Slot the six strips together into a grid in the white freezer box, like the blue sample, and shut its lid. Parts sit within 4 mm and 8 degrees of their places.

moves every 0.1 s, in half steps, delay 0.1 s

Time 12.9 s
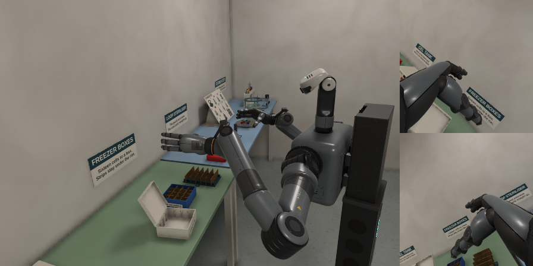C520 R553612591418513444444458572096t517487622i529606624m506607625r482607621e667677579 L471597494446517582583524550096t517513622i529394623m506393625r482393621e543627389

hold
Rm500498500
Rm500481499r501490501
Rm500456486r504458495
Ri500499500m500444464r505437468
Rm500457457r504448448
Rm500481468r501475453
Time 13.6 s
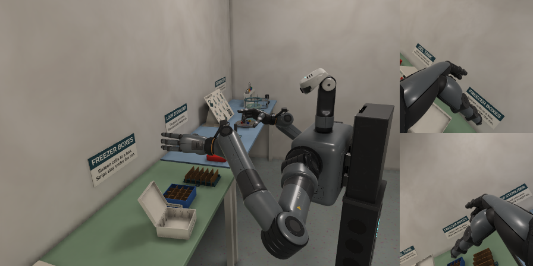C520 R553612591418513444444458572076t517487622i529605624m506554601r487552604e667677579 L471597494446517582583524550096t517513622i529394623m506393625r482393621e543627389

Rm500495486
Rm500498494r500500492
Ri500499501m500500495
R498500501t500506502i499489502
R496500499t500511502i498484502
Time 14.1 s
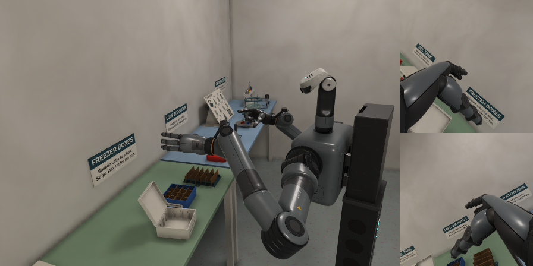C520 R553612591418513444444458572070t517487622i529604624m506544576r487540567e667677579 L471597494446517582583524550096t517513622i529394623m506393625r482393621e543627389

R496500499t500512501i499486500
Rt500512500i499490499
Rt500510500i499491500
Rt500512500i499488500
Rt500513500i499488500
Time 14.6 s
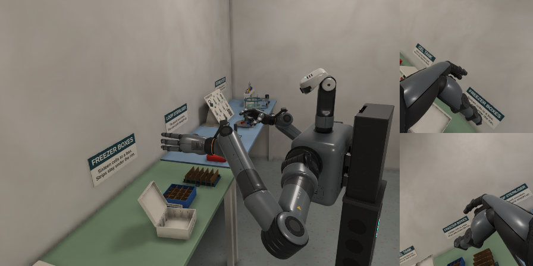C520 R552612591418513444444458572043t517505624i527583625m506544575r487540567e666677579 L471598494446517582583524550096t517513622i529394623m506393625r482393621e543627389

Rt500511500i499488500
Rt500509500i499488500
R500498500t500507500i499488500 L500498500
R500492500t500508500i499489500e500492500 L500492500e500492500
R500482500t500510500i500494500e500482500 L500482500e500482500
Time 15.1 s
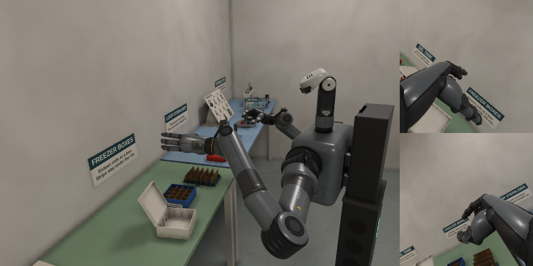C520 R552612591418513444444458572018t517520624i525564625m506544575r487540567e666677580 L471597494446517582583524550096t517513622i529394623m506393625r482393621e543627389

R500472500t500511500i500496500e499472498 L502472499e500472500
R500464500t500502499i500496499e499464498 L502464499e500464500
R500456500t501512496i499486494m500500498r500500498e501458502 L500456500e500458500
R500448500t500504500i500501500m500499500r500500499e498454509 L500450500e496454501
R500450500t499502501i500504501m500500501e500454506 L500450500e496456501
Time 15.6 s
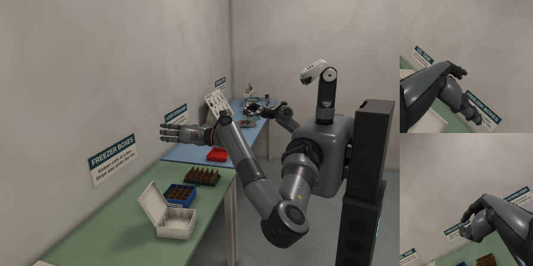C520 R552600591418513444444458572000t517534622i524552622m506544574r487540566e666666581 L471586494446517582583524550096t517513622i529394623m506393625r482393621e543616389

R500456500t499499502r500500501e501456502 L500454500e498458501
R502458499t500507498i499493498m500500499r500501500e502458499 L500458500e500458500
R502458499t502519493i498481492m500500497r500500497e500460500 L500460500e500458500
R500462500t500499500i500502501m500499500r500500501e499462498 L500462500e502460499
R500462500t500494502m500500501r500500501e500460500 L500460500e500462500
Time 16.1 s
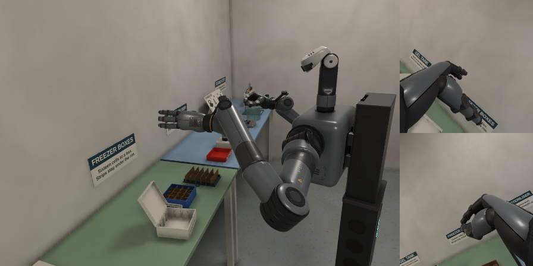C520 R552589591418513444444458572000t517540621i524551622m506544573r487540565e666654581 L471574494446517582583524550096t517513622i529394623m506393625r482393621e543605389

R500462500m500500502r500500502e500460500 L500462500e500462500
R500460500e500460500 L500460500e500460500
R500460500e499460498 L500460500e502460499
R500460500e499460498 L500460500e502460499
R500460500e500460500 L500460500e500460500
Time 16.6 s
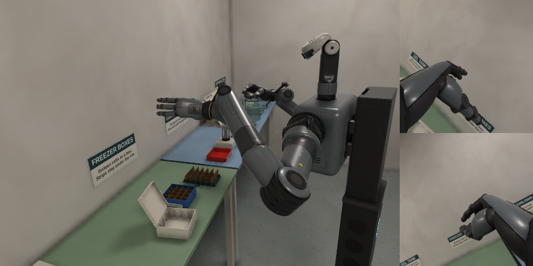C520 R552578591418513444444458572001t517534624i525559625m506544575r487540567e666645581 L471564494446517582583524550096t517513622i529394623m506393625r482393621e543596389

R500458500e501460502 L500458500e500460500
R500458500e501460502 L500458500e500460500
R500460500e500460500 L500460500e500460500
R500462500e501462498 L500462500e502462499
R500462500e501462496 L500462500e502462499
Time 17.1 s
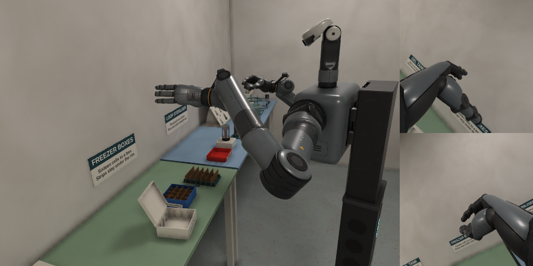C520 R552567591418513444444458572001t517534624i525559625m506544575r487540567e666634581 L471552494446517582583524550096t517513622i529394623m506393625r482393621e543584389

R500458500e500460500 L502458499e500458500
R500460500e500460500 L502460499e500458500
R500462500e501462498 L500462500e500462500
R500466500e502464493 L500466500e502462499
R500474500e503470489 L500474500e506466498
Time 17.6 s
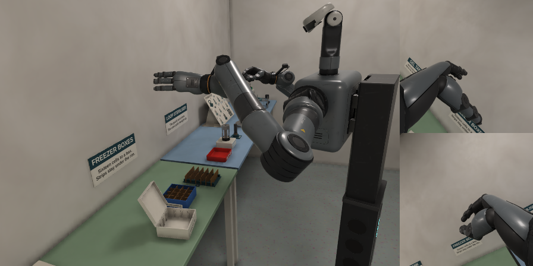C520 R552556591418513444444458572001t517534624i525559625m506544575r487540567e666623581 L471541494446517582583524550096t517513622i529394623m506393625r482393621e543573389

R500486500e502482491 L500486500e504480499
R500494500
R500498500
hold
hold
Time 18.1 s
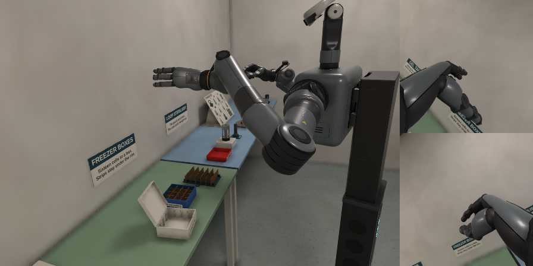C520 R552554591418513444444458572001t517534624i525559625m506544575r487540567e666618579 L471539494446517582583524550096t517513622i529394623m506393625r482393621e544569389

hold
B500500501
B500500506
B500500515
B500500527
L499498496 B500500538
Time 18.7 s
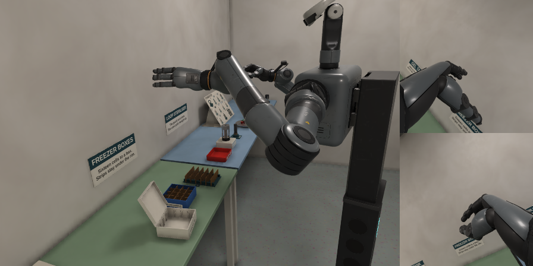C520 R550554589420513442442458570001t517534624i525559625m506544575r487540567e665618580 L471539490443517581582524553096t517513622i529394623m506393625r482393621e545569387

B500500546
R499498496 L501500496 B500500553
B500500560
B500500567
R498500500 L500500498 B500500572
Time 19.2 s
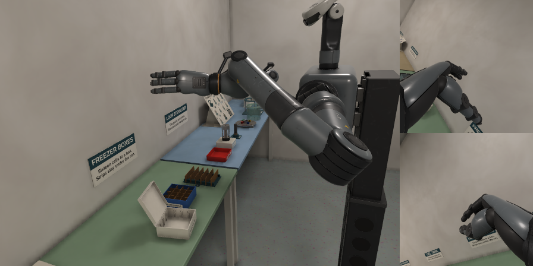C520 R529554570435513425428458556001t517534624i525559625m506544575r487540567e642618588 L474539456427517566568524569096t517513622i529394623m506393625r482393621e571569372

R498500498 B500500575
B500500578
B500500579
B500500579
B500500577
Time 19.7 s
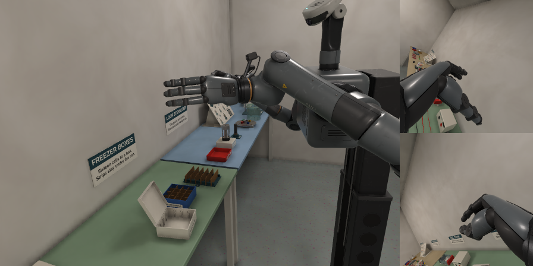C520 R510554543457513411416458535001t517534624i525559625m506544575r487540567e618618590 L488539418412517544547524585096t517513622i529394623m506393625r482393621e600569364

B500500574
B500500570
B500500564
B500500558
R501500503 B500500550
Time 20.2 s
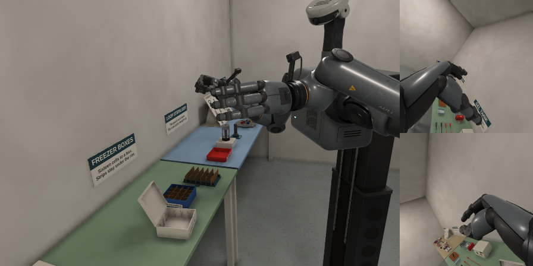C520 R499554511482513403410458511001t517534624i525559625m506544575r487540567e590618585 L512539385403517519523524594096t517513622i529394623m506393625r482393621e635569363

B500500541
L498498503 B500500531
R501500503 B500500522
B500500512
R500500503 L498500503
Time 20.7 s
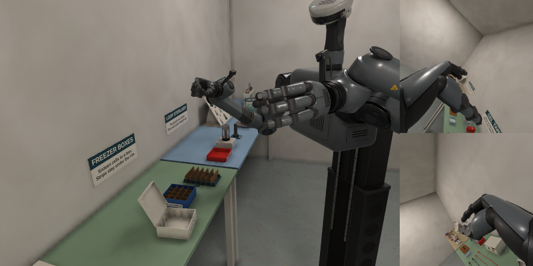C520 R498554495495513401409458499001t517534624i525559625m506544575r487540567e575618579 L526539371402517506510524597096t517513622i529394623m506393625r482393621e654569366

hold
hold
hold
hold
hold
E494500
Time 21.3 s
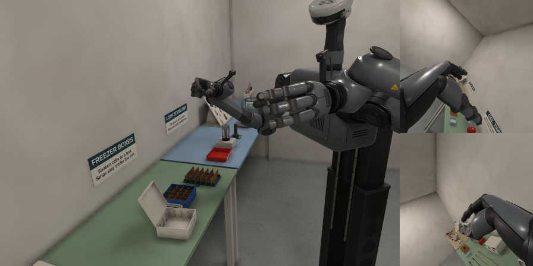C520 R498554495495513401409458499001t517534624i525559625m506544575r487540567e576618579 L526539372402517506510524597096t517513622i529394623m506393625r482393621e653569366

E475500
E445500
E412500
E384500
E365500
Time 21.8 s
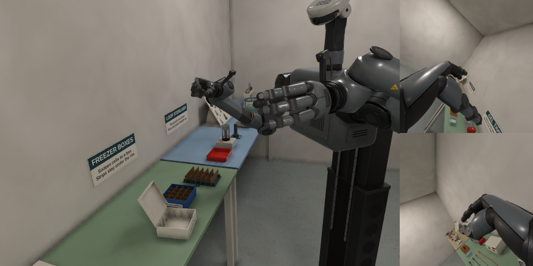C520 R498554495495513401409458499001t517534624i525559625m506544575r487540567e576618579 L526539372402517506510524597096t517513622i529394623m506393625r482393621e653569366

E356500
E360500
E375500
E401500
E435500
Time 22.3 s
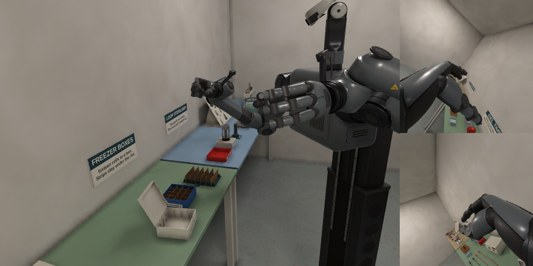C520 R498554495495513401409458499001t517534624i525559625m506544575r487540567e576618579 L526539372402517506510524597096t517513622i529394623m506393625r482393621e653569366

hold
hold
hold
hold
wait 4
R498500501495500496500
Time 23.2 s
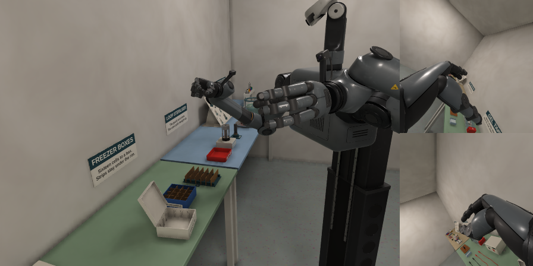C520 R498554495495513401409458499001t517534624i525559625m506544575r487540567e576618579 L526539372402517506510524597096t517513622i529394623m506393625r482393621e653569366

R494500506490500490500
R491502508484498481500e508500502
R485504511479498475500e509498504
R481506516471498470500e513502502
R475508521464498463500e516504500
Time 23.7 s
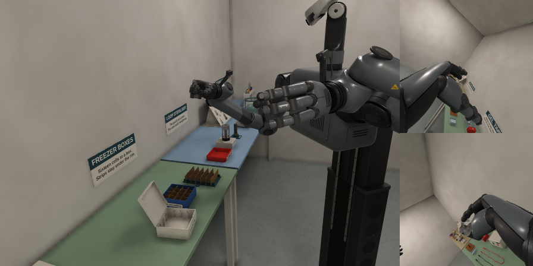C520 R495554497497499400404473503001t517534624i525559625m506544575r487540567e578619579 L526539372402517506510524597096t517513622i529394623m506393625r482393621e653569366

R469512527459498457500e518504499
R464518533453498451500e521504500
R458526539447500445500e523504500
R454534545440500440500e528504500
R451546554433502437500
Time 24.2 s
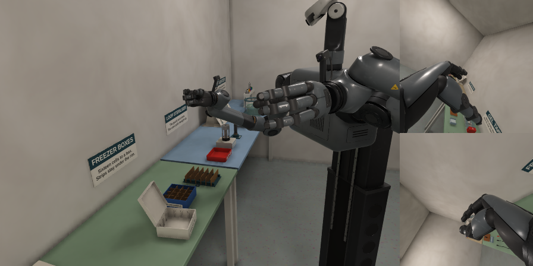C520 R486557505490463408401515504001t517534624i525559625m506544575r487540567e582620579 L526539372402517506510524597096t517513622i529394623m506393625r482393621e653569366

R447560563429504433500
R445576569425506430500
R446594575419508429500
R452612581415512429500
R461628585410518429500
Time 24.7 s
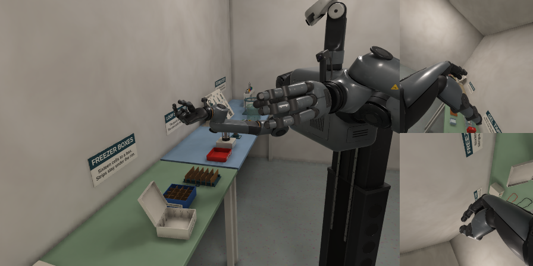C520 R469577527445428458433569471001t517533624i525559625m506544575r487540567e593621579 L526539372402517506510524597096t517513622i529394623m506393625r482393621e653569366

R474638587408524433500
R488646590404530438500
R501646590401536442500e534500494
R515640586401542449500e529494502
R527624586401550458500e526498497
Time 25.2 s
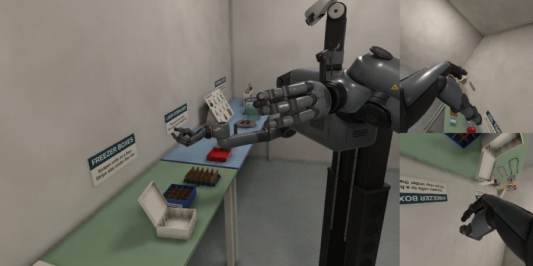C520 R464618555410470532456550425001t517533624i525559625m506544575r487540567e603621576 L526539372402517506510524597096t517513622i529394623m506393625r482393621e653569366

R533608585402558467500e523502491
R538590577403564476500e516502488
R540568569404568486500e512506484
R541550562409572495500e508510482
R539534556415574501500e504512479
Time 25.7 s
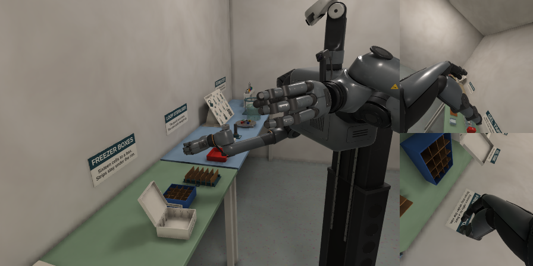C520 R474645576439535571424499436001t517533624i525559625m506544575r487540567e607622573 L526539372402517506510524597096t517513622i529394623m506393625r482393621e653569366

R539522547419574508500e500512477
R538514538425574511500e498512476
R539508531433572511500e495512475
R536504523438570513500e495512475
R535504517444566512500e493512476
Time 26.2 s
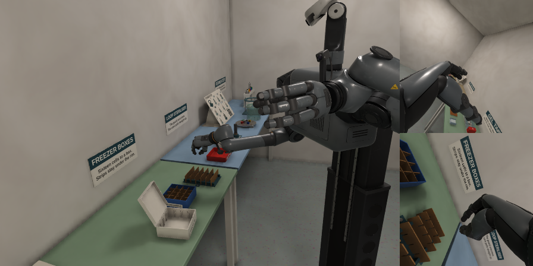C520 R488654589484586548407470522001t517533624i525559625m506544575r487540567e608626566 L526539372402517506510524597096t517513622i529394623m506393625r482393621e653569366

R532504511451560512500e493510481
R531504505459554510500e494508482
R527502503466548508500e494506485
R524502502471540505500e495506487
R521502500477534504500e496506489
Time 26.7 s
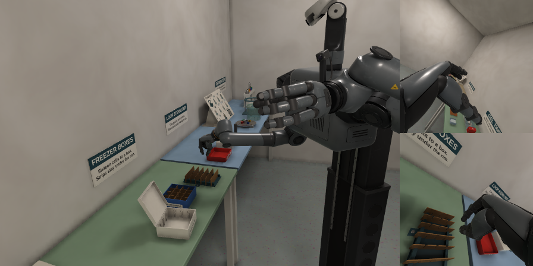C520 R497656590491598518433481572001t517533624i525559625m506544575r487540567e607627562 L526539372402517506510524597096t517513622i529394623m506393625r482393621e653569366

R516502500481528504500e497504490
R512502500488520503500e497502495
R506502499493510500500
R503500501497504499500
hold
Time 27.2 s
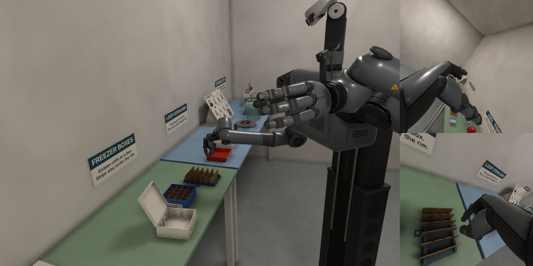C520 R501657589490599504452492587001t517533624i525559625m506544575r487540567e606628559 L526539372402517506510524597096t517513622i529394623m506393625r482393621e653569366

R500500500
hold
hold
R500510500
R502524499
R502544499
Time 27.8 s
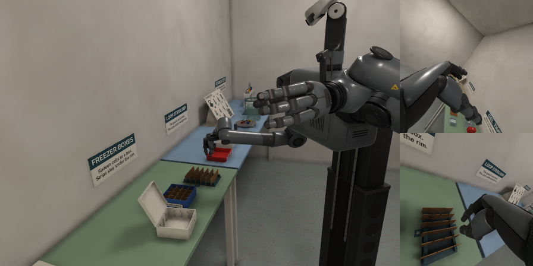C520 R501657589490599504453492588001t517533624i525559625m506544575r487540567e606628559 L526539372402517506510524597096t517513622i529394623m506393625r482393621e653569366

R501562497501498502500
R502570496e512496500
R503568498e509494511
R502554499e503496510
R502538499
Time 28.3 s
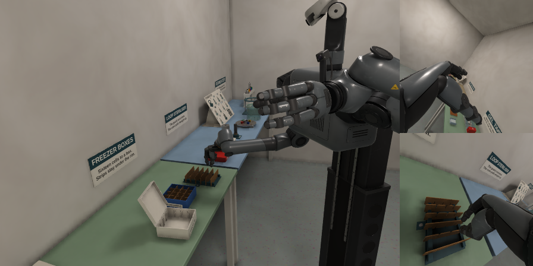C520 R502675588490599505452491587001t517533624i525559625m506544575r487540567e609628559 L526539372402517506510524597096t517513622i529394623m506393625r482393621e653569366

R502520499500498500500
hold
R500502500
R500500500
R500500500
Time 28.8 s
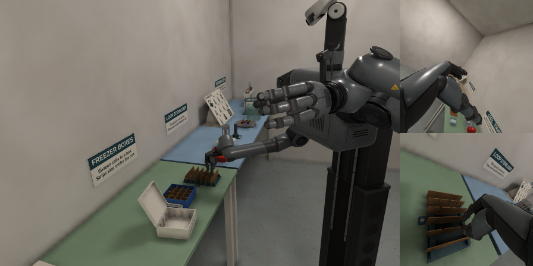C520 R502679588490599505451491587001t517533624i525559625m506544575r487540567e609628559 L526539372402517506510524597096t517513622i529394623m506393625r482393621e653569366

R500506500
R501514502502502499500
R501518502
R500518500
R500518500
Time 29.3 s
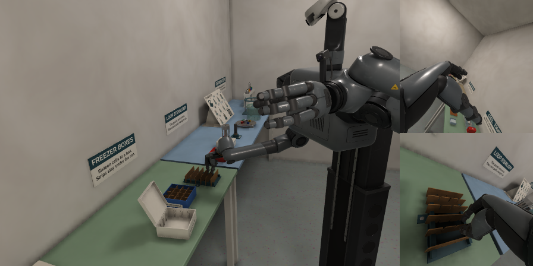C520 R502682588490599506452490587001t517533624i525559625m506544575r487540567e608628558 L526539372402517506510524597096t517513622i529394623m506393625r482393621e653569366

R500516500
R500510500
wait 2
R500500500t500502500i500498500
Rt500505500i500494500
Rt500505500
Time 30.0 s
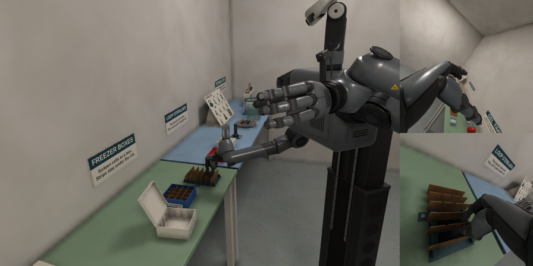C520 R502685588490599506452490587001t517534624i525559625m506544575r487540567e608628558 L526539372402517506510524597096t517513622i529394623m506393625r482393621e653569366

Rt500505500i500493500
Rt500505500
R500490500t500501500
R500478500t501506498i500492497m500500499r500500499
R500464500t502511495i499487494m500500497r500500497
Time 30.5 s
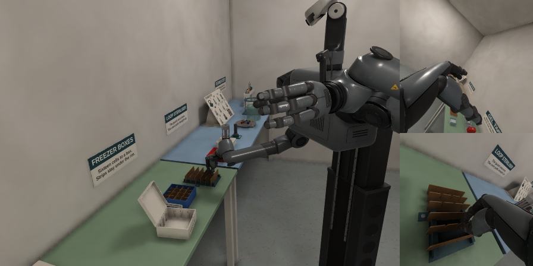C520 R502684588490599505452490587000t517539624i524553626m506544575r487540567e608628558 L526539372402517506510524597096t517513622i529394623m506393625r482393621e653569366

R501456502t502515494i499486493
R501454502i499488494m500500497r500500497
R500454500t505514495i499488495m500500497r500500497
R500468500m500500497r500500497e502496511
R500488500t507512496m500500497r500500497
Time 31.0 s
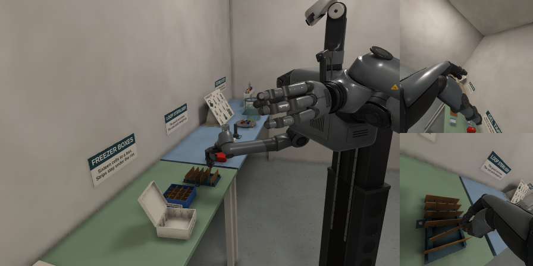C520 R502671588490599506452490587000t513542622i524549624m506544570r487540562e609628559 L526539372402517506510524597096t517513622i529394623m506393625r482393621e653569366

hold
Rm500500497r500501497
hold
R498490497
R497474490t508512496m500500497r500501498
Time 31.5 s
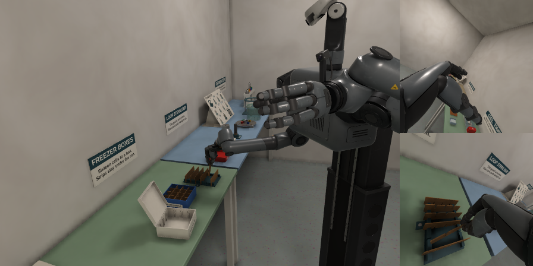C520 R502670588490599506452490587000t513541622i524549624m506544566r487541558e609627560 L526539372402517506510524597096t517513622i529394623m506393625r482393621e653569366

R491458477501500502500
R486446464501500506500
R480454447504500514500e498504492
R476472426505502525500e504498502
R473490418505502532500e509500495
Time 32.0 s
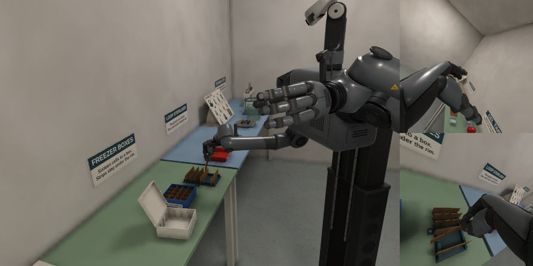C520 R498659578482598508453484587000t514541622i524549624m506544564r487542556e608628558 L526539372402517506510524597096t517513622i529394623m506393625r482393621e653569366

R473500418502500536500e509500492
R475504422500500535500t509513496m500501500r500501500e504500500
R476504424498500536500e500502496
R475504425493498536500e499504487
R475504425490496534500e492504491
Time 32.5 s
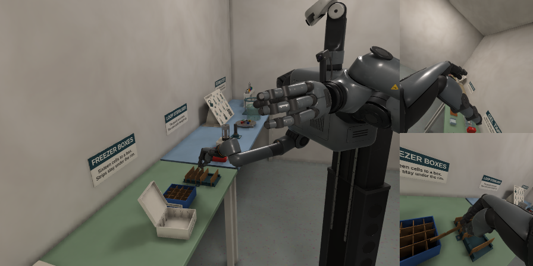C520 R489659556451586509462469587000t514541623i524549624m506545564r486543556e608628557 L526539372402517506510524597096t517513622i529394623m506393625r482393621e653569366

R473502421486496527500e476506502
R470502416483496519500e463510492
R466500413482496501500e444512484
R463498413483496480500e425512479
R463498417486498469500t510513495i499488494e408510473
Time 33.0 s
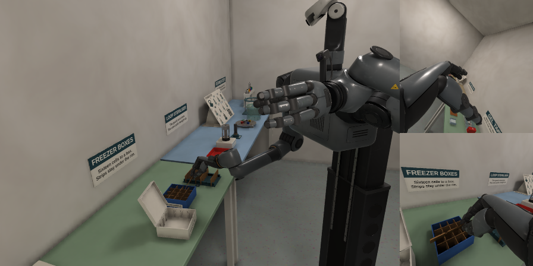C520 R480659533439579496463476590000t514541623i524549624m506545564r486543556e600631554 L526539372402517506510524597096t517513622i529394623m506393625r482393621e653569366

R464498419492498466500e400504471
R464496419495498464500e396496464
R464496419497498463500e388486463
R464496419499500463500e385476458
R464496422502500464500e397470438
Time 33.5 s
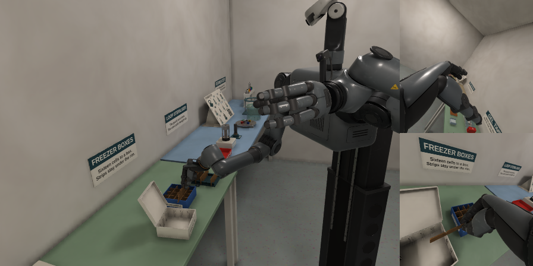C520 R470659508471595490458496591000t514541623i524550624m506545564r486543556e566629543 L526539372402517506510524597096t517513622i529394623m506393625r482393621e653569366

R466502425502500471500e423468427
R468510433502502480500
R476520459501502490500
R483526487
R492520502
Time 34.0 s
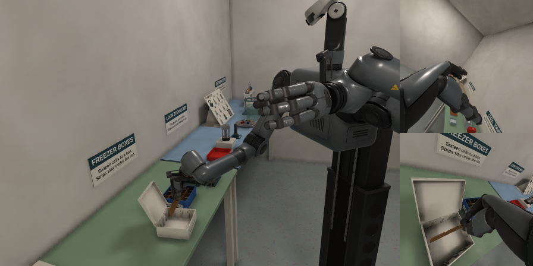C520 R463663493487599492459502591000t515541623i524550624m506545564r486543556e552623528 L526539371402517506510524597096t517513622i529394623m506393625r482393621e653568366

R498508504
hold
hold
R503512498503496501500
R506524499504492502500
